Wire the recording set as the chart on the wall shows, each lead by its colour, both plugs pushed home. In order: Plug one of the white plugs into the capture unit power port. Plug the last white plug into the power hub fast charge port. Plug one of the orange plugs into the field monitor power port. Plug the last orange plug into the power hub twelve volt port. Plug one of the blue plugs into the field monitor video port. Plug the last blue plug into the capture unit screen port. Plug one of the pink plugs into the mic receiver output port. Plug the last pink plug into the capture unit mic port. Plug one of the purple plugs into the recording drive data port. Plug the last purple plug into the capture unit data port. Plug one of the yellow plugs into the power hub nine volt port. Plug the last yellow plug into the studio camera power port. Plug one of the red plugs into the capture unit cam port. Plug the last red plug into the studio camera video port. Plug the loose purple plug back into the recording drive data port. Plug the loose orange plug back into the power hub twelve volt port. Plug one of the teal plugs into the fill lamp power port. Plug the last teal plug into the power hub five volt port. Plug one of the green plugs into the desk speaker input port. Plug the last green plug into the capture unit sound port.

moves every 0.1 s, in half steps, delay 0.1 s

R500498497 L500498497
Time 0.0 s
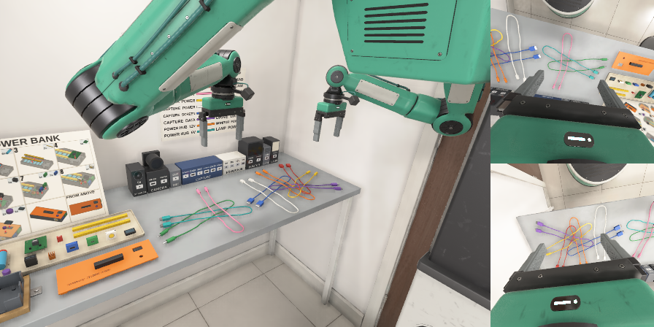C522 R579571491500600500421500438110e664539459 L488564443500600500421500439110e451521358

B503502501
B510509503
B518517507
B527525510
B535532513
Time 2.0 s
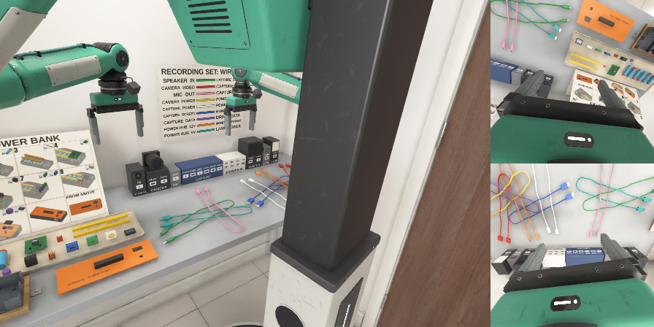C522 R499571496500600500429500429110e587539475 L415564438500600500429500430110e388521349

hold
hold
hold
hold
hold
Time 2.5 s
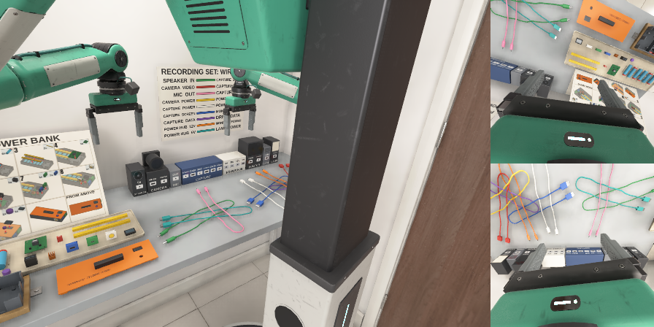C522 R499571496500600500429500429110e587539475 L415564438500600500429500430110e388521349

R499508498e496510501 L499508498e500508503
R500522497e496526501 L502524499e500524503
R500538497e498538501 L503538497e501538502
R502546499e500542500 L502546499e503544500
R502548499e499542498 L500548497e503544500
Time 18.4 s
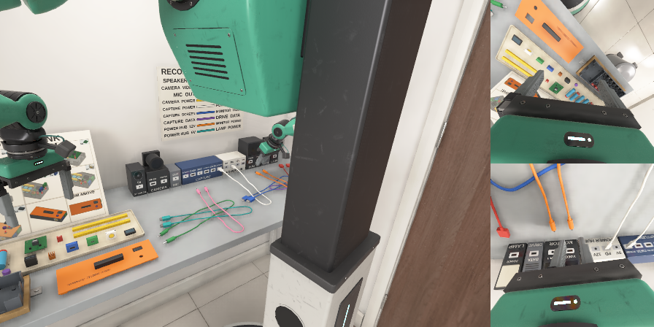C522 R523622546464586535430500429026e611541472 L397587378500600500463500407110e389510288

R526504518500510500500
R550516534500520500500
R546540529500522500500
R530560517500522500500
R514556507500514500500
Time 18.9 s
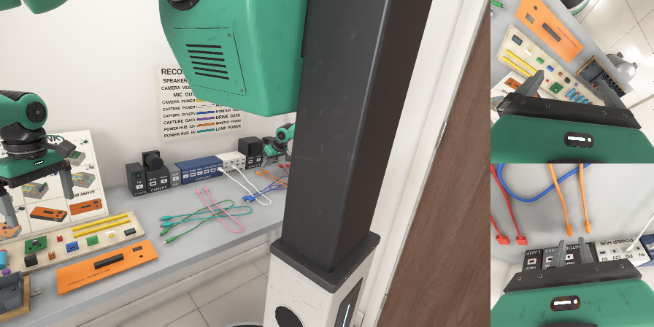C522 R531628552469587539421500439026e610543470 L397587378500600500463500407110e389509288

R504540502
R502520499
hold
hold
R500504497500500500474
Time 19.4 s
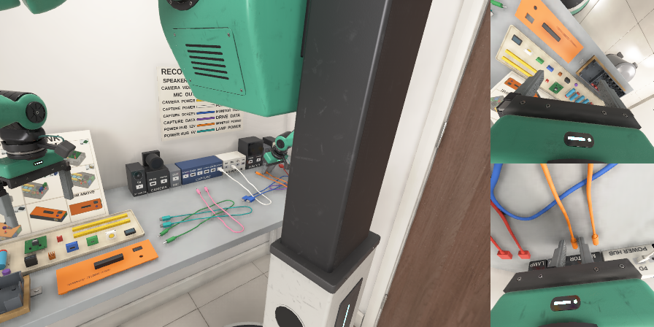C522 R532635553471586541419500442026e606547468 L397587378500600500463500407110e389509288

hold
hold
R502504499
hold
hold
R503488497
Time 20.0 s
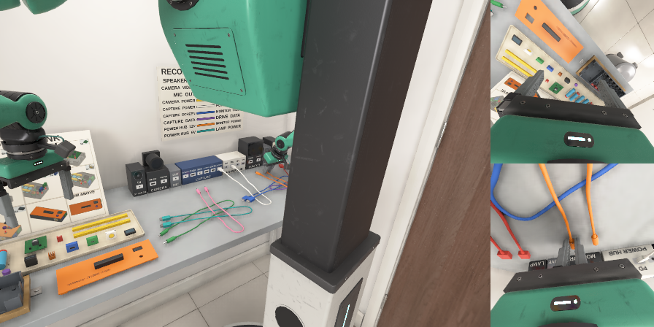C522 R532635552471586541419500442011e606548468 L397587378500600500463500407110e389510288

R503470497
R503444497
R505432496
R502436512
R496454527500498500500
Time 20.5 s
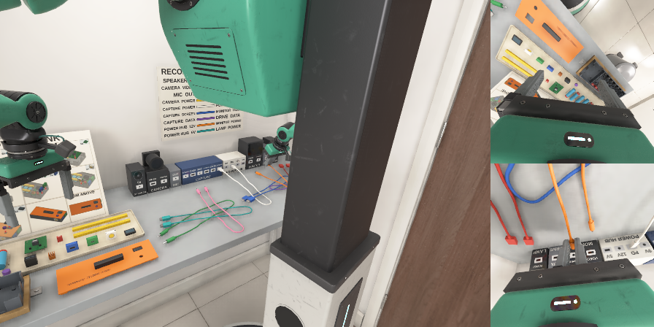C522 R533623552471586541419500442011e611543468 L397587378500600500463500407110e389510288

R487490537
R483528536
R485536526
R489526515
R494514505
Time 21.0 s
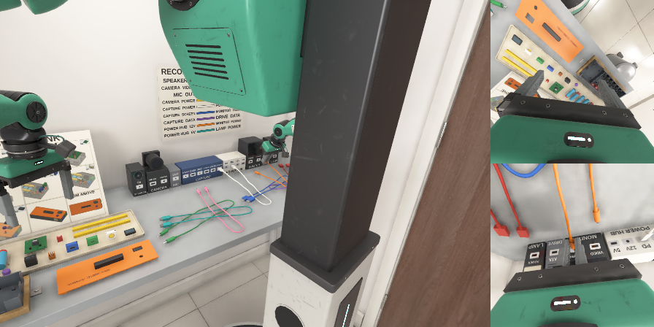C522 R529625561470587540419500441011e606544474 L397587378500600500463500407110e389510288

hold
hold
hold
R497498505
R493498514
R492498515
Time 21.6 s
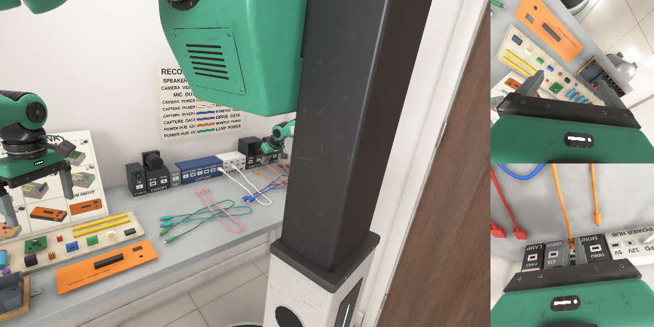C522 R528627562470586541419500441011e603545475 L397587378500600500463500407110e389509288

R490496513
R490498513
R490498516
R489498518
R487498522
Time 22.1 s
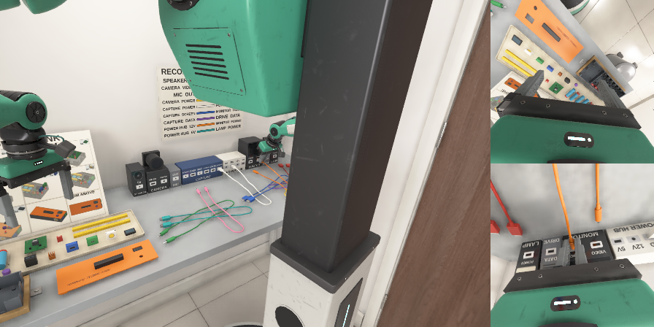C522 R526627565471587540419500441011e600546478 L397587378500600500463500407110e389509288

hold
hold
R495498510
R498498504505500503514
R501498502503500503508
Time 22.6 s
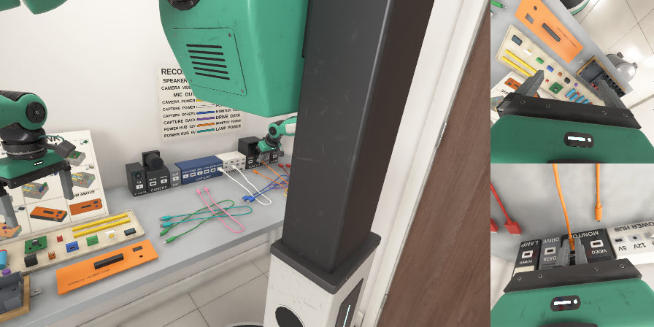C522 R525627566471587539419500441011e599546479 L397587378500600500463500407110e389510288

R503496497501500502500
R507480489
R507462484
R500450469501496502500
R490450454500492500507
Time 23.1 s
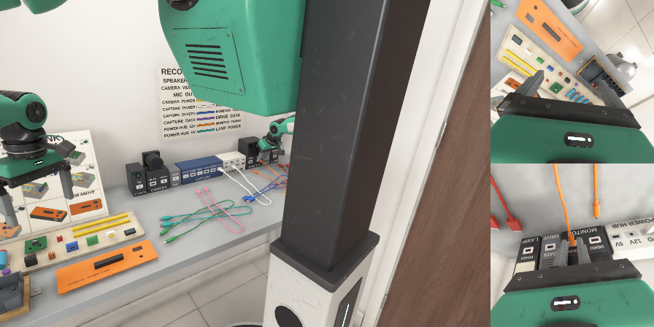C522 R526623565470586541419500441019e602544478 L397587378500600500463500407110e389509288

R476474444500488500500
R468500444500486500500
R475522458500490500500
R485530476500492500500
R495522488
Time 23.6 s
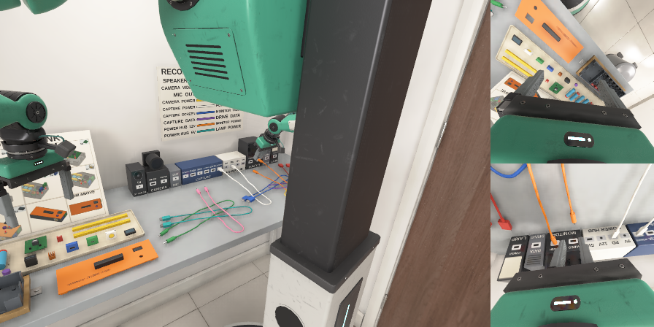C522 R520619552467586538425500434026e607543474 L397587378500600500463500407110e389510288

hold
hold
hold
hold
hold
R500520500500500500494
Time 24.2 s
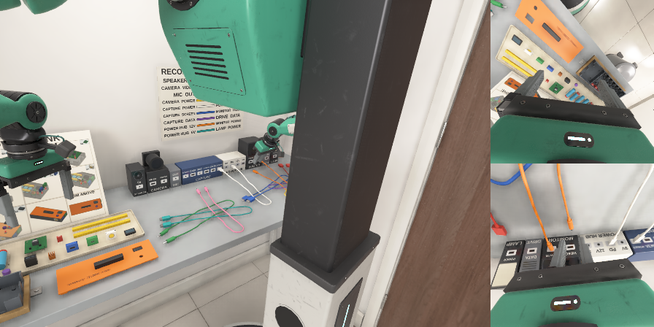C522 R519622550466586537426500432026e606544473 L397587378500600500463500407110e389509288

R501542502500498500500
R502550499
R500546497
R500536497
R502526499
